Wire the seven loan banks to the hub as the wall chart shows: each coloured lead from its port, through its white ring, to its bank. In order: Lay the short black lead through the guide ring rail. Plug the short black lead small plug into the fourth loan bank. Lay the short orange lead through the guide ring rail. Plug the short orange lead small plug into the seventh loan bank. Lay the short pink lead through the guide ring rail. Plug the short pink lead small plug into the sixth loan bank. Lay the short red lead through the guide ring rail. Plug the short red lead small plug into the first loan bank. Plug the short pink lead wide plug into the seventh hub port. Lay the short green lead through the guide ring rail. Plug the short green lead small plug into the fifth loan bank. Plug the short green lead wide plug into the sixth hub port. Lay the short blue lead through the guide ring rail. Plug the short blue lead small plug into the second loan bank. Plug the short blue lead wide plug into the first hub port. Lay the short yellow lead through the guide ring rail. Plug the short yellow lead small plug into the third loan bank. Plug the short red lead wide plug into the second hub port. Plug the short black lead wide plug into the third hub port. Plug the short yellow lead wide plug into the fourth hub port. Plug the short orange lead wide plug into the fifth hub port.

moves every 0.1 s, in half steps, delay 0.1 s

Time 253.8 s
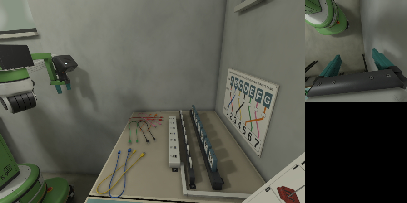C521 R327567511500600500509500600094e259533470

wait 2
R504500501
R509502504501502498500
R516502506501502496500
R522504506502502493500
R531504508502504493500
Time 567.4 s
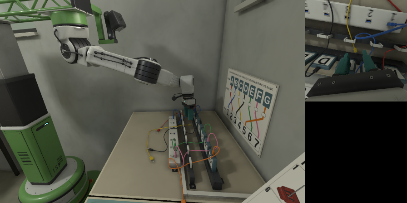C521 R552609450504599490478510597038e494522396

hold
hold
hold
R500502500494498501500
R498520499472492503500
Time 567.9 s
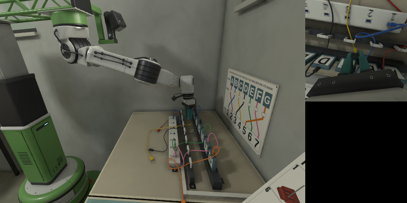C521 R552609450504599490478511597021e495522397

R496536499450484505500
R495542497447484503500
R496538493459488502500e509516584
R498534486477494500500e502516547
R501528487
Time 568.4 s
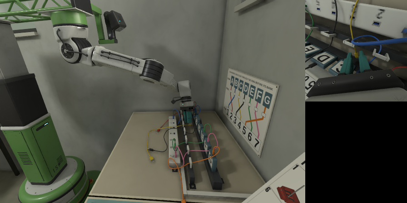C521 R552618449504590457467542584021e499526417

R499516490
R499506498
R500500500
hold
hold
R500498500500500500478
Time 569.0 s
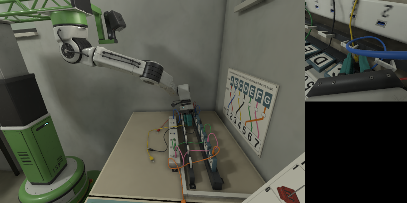C521 R552621447504589455467544584021e498527418

hold
hold
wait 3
R498500500
hold
hold
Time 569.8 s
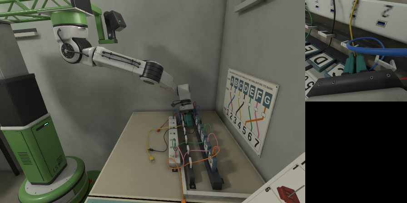C521 R552621447504589455467544584010e498527418

hold
R498466499500496500500
R494434493500488500500
R496416478499468502500e506434434
R497422466497446505500e501428423
R501434463494432510500e496430429
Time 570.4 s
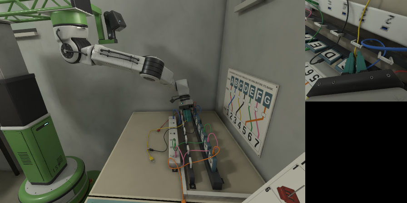C521 R551608444511589456454544577010e499516405

R504450468491428513500e494440446
R509466477487430512500e499450471
R513476484483432513500e501454487
R516482492478432512500
R517484496475432508500
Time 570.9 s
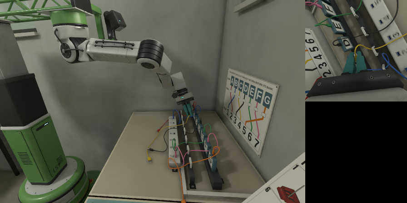C521 R553597438529587459414542529010e499503398

R516486498475432506500e497494488
R516488500474432503500e492514477
R517488502473432499500e489514472
R516488504474432496500e485524467
R518490506473432492500e479536458
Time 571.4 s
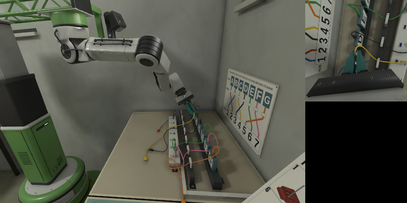C521 R557594438550578464415537463010e496504392

R518492508470434489500e474546455
R521494509468436481500e471556458
R523496509467440476500e467562461
R525500508465444468500e464570466
R525504510466448465500e459576469
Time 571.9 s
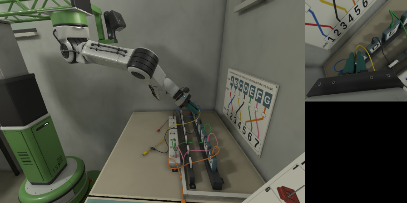C521 R563593440576561480455528415010e489518382

R519516510473456468500e456580474
R510526506482468472500e456576480
R503526503492482484500e464560489
R500520500e476538496
R502510500500498498500e489518499
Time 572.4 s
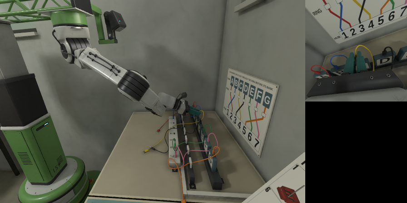C521 R566597442591540495487518402010e479535378

R500504500
hold
hold
hold
R504504499e496506501
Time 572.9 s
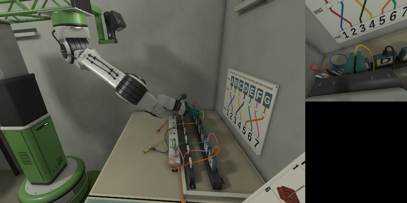C521 R566598442592539496488517402010e479536378

R506504499e492512500
R507504496e489516499
R509504494e489516499
R508504490e493510498
R503504489e495504495
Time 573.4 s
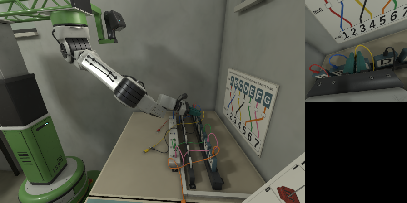C521 R568598441592539496488518402010e477539378

R500502492
hold
hold
R501504498499498502500
R502506500498496500500
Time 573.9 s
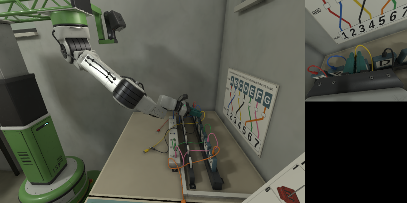C521 R568598440592540497489518402010e476538377

R502506500497502497500
R501506498494510491500
R500506500490504484500
R498506500484494479500e488528511
R498506500481496476500e481542515
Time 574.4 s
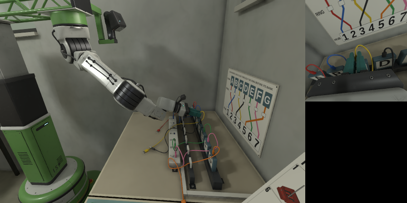C521 R567598441596529494491512401010e475543379

R498506500481502474500
R497508503482502478500e486540524
R497510503487498483500e479536516
R498510500494498491500e483524506
hold
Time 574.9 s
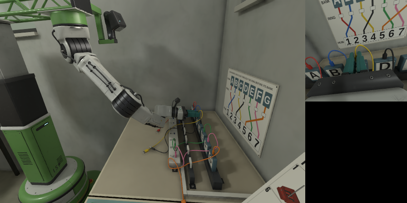C521 R566598442599509493493500400010e471552383

hold
hold
R500512498
R500514500
R500518500
R500520500
